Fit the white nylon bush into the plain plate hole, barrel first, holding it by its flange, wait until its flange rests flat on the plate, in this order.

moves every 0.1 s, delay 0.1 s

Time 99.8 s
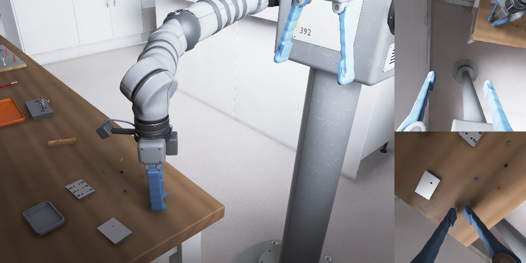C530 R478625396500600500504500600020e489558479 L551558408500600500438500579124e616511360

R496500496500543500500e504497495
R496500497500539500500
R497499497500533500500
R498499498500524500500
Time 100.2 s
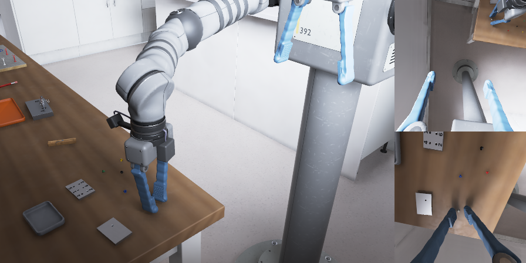C530 R477625395500600500554500584020e491557478 L551558408500600500438500579124e616511360

R499500498500517500500
R499500499
hold
hold
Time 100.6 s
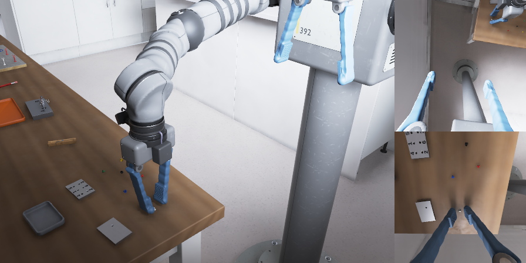C530 R477625395500600500565500576020e492557477 L551558408500600500439500579124e616511360

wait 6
R498503501500501500494
R497505502
R496507503
R497507502500501500500
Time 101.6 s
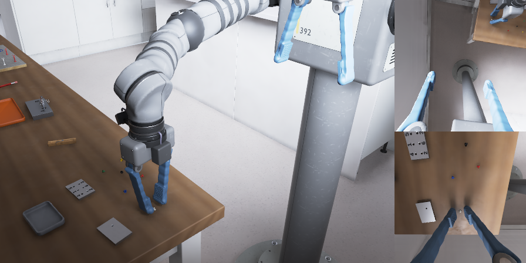C530 R476626395500600500566500575020e492558477 L551558408500600500438500579124e616511360

R499507501
R500507500
R500506500
R500505500
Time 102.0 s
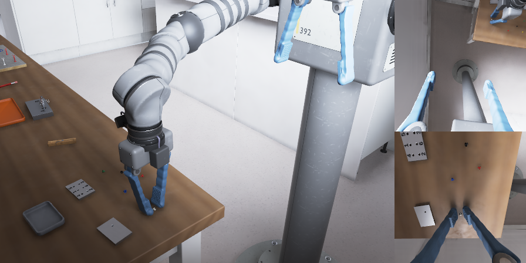C530 R476628395500600500567500575014e492559477 L551558408500600500438500579124e616511360

hold
hold
R500505500500500500493
hold
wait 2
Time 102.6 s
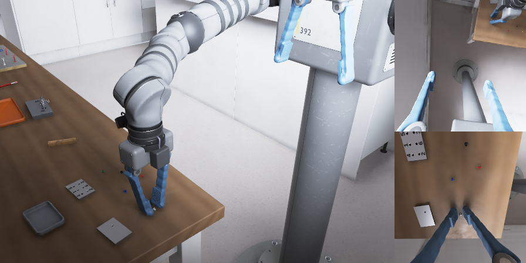C530 R476628395500600500567500575009e492559477 L551558408500600500438500579124e616511360

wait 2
R500502500
hold
R500501500
R500500500
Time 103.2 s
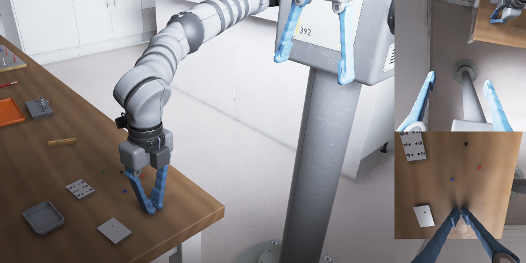C530 R476628396500600500567500575005e492559477 L551558408500600500438500579124e616511360

R500499500
R500497500
R500494500
R500493500
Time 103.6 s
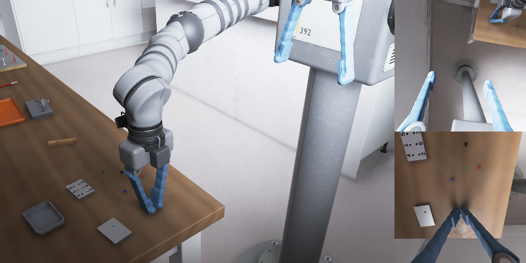C530 R476628396500600500567500575005e491559478 L551558408500600500438500579124e616511360

R500494500
hold
hold
hold
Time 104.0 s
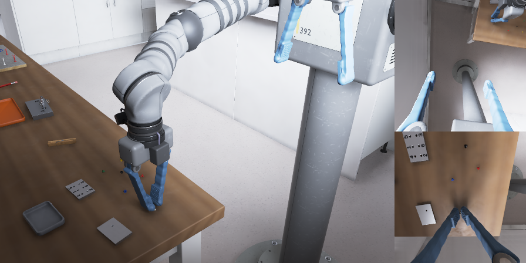C530 R476626396500600500567500575005e491558478 L551558408500600500438500579124e616511360

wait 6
R500500500500500500510
R500499500
hold
hold
hold
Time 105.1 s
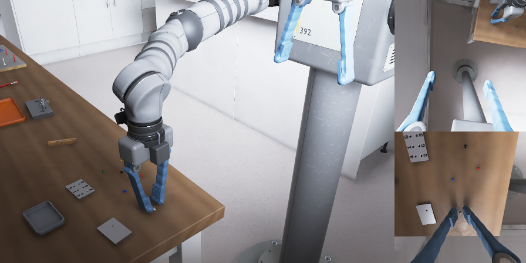C530 R476626396500600500567500575015e491558478 L551558408500600500439500579124e616511360

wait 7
R500502500500495500497
R499504499500489500500
R499504499500486500500
R499504499500487500500
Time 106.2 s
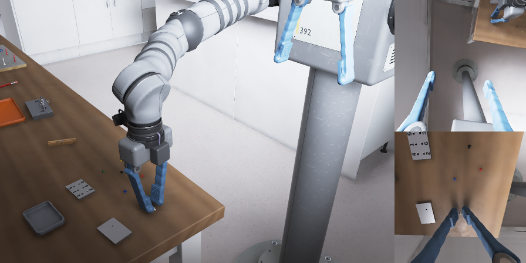C530 R475627395500600500561500579012e491558478 L551558408500600500438500579124e616511360

R500505500500491500500
R500507500
R500506500
hold
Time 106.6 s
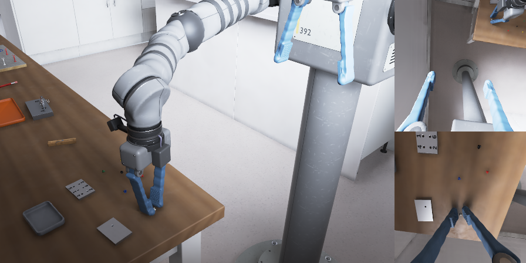C530 R475628395500600500553500585012e492558477 L551558408500600500438500579124e616511360

R500503500
hold
hold
R500503500500500500494
R500503500500500500494
R500503500500500500494
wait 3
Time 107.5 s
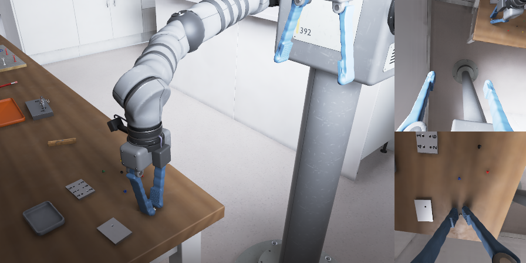C530 R475628395500600500553500585004e492558477 L551558408500600500438500579124e616511360

hold
hold
R500505500
R501504500
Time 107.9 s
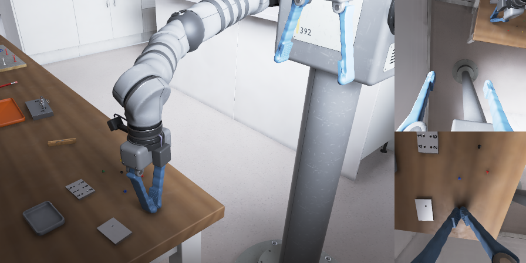C530 R475628395500600500553500585000e492558477 L551558408500600500438500579124e616511360

R502504499
R503504498
R504504498
R504505498
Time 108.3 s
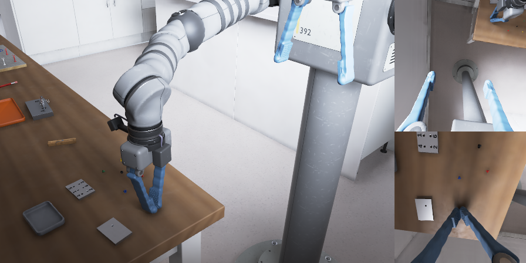C530 R476628395500600500553500585000e492558477 L551558408500600500439500579124e616511360

R504505498
hold
hold
hold
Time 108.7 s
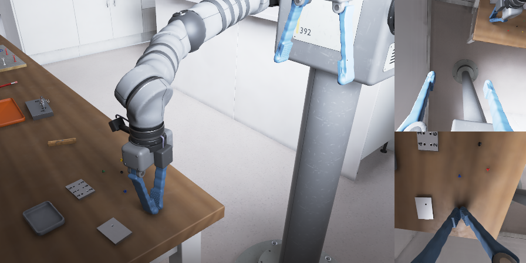C530 R476628394500600500553500585000e493558476 L551558408500600500438500579124e616511360

hold
R501503500
R500501500
R500500500
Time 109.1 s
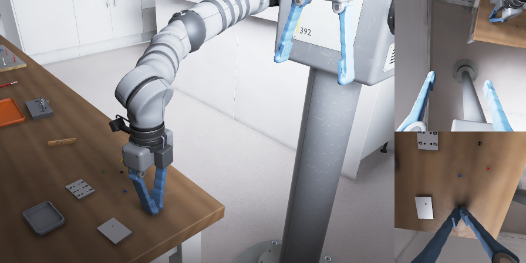C530 R476628394500600500553500585000e493558476 L551558408500600500438500579124e616511360

R500498500
R500495500
R500493500500500500516
R499491501
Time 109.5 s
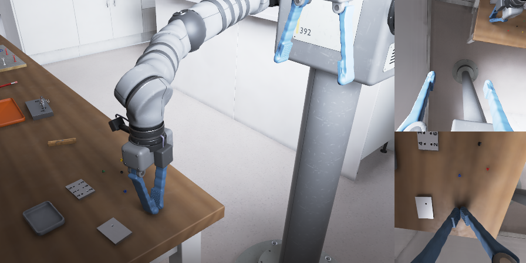C530 R476627394500600500553500585001e493557476 L551558408500600500438500579124e616511360

R498492501
R498494501
hold
hold
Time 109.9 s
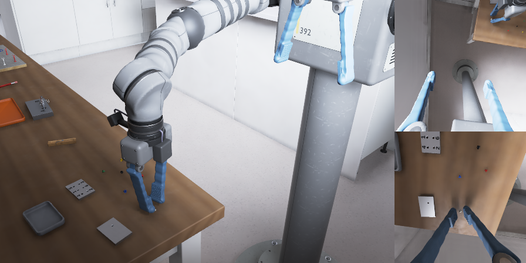C530 R476625394500600500553500585022e492556476 L551558408500600500439500579124e616511360

hold
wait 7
R500501499500490500503
R499502499500480500503
R499504498500470500503
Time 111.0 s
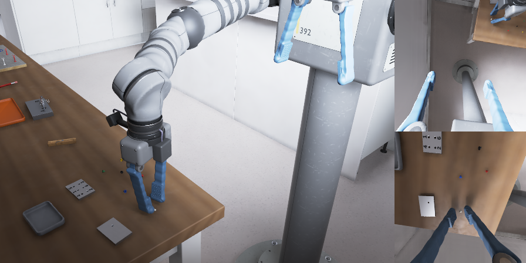C530 R476625394500600500549500587022e492556476 L551558408500600500438500579124e616511360

R499505498500465500503
R499505498500463500500
R499505498500463500500
R499504499500468500500
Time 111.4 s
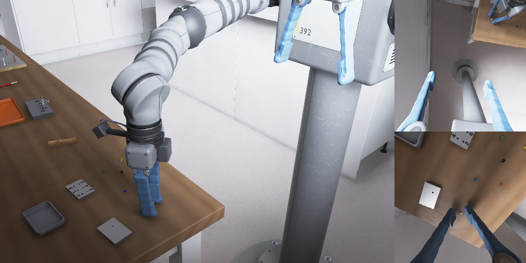C530 R475626394500600500506500600025e493555475 L551558408500600500438500579124e616511360

R499504499500475500500
R499505500500485500500
R500507500
R500507500
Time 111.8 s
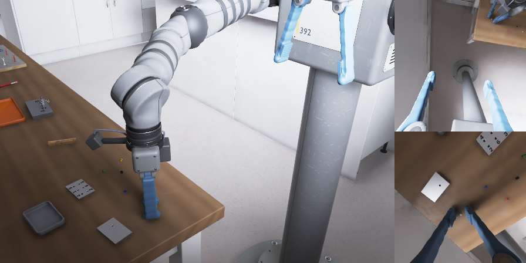C530 R475628393500600500484500599025e494555474 L551558408500600500438500579124e616511360

hold
R500506500
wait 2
R500506500500500500490
R500506500500500500490
R500506500500500500490
hold
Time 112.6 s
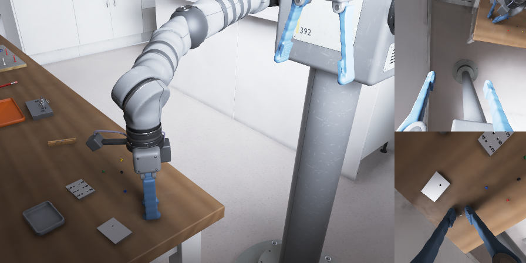C530 R475628393500600500483500599025e494555474 L551558408500600500438500579124e616511360

R500506500500500500490
R500505500500500500493
hold
hold
